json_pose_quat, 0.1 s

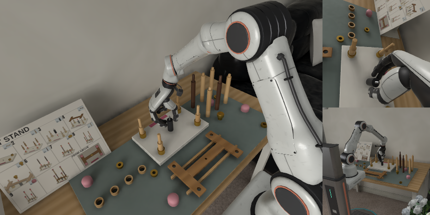R 624 -80 107, -19 -27 -94, 57 75 -33, 34, tips 21 39 176, 33 94 178, 9 94 178, -14 57 94, -30 55 84. Base. Camera 84 351 781, 62 -45 -65, -65 -76 -9
{"arm": {"position": [0.624, -0.080, 0.107], "rotation": [0.049, -0.312, -0.935, 0.159], "gripper": 0.034, "thumb": [0.021, 0.039, 0.176], "index": [0.033, 0.094, 0.178], "middle": [0.009, 0.094, 0.178], "ring": [-0.014, 0.057, 0.094], "little": [-0.030, 0.055, 0.084]}, "base": [0.000, 0.000, 0.000]}

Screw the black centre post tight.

{"arm": {"position": [0.624, -0.080, 0.106], "rotation": [0.021, -0.141, -0.977, 0.161], "ring": [-0.014, 0.057, 0.093]}}
